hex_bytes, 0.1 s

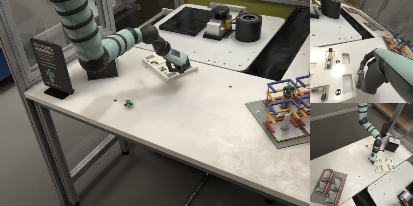R 34 804 1310, -3 99 17, 100 4 -7, 2, tips 15 33 108, 22 57 109, 5 45 63, -12 43 55, -28 40 51. Base. Camera 847, -5 59 81, 100 8 0

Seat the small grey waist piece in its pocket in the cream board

9117BB8308137FA743FFF800800800800800800800800800800800800800800800800800800
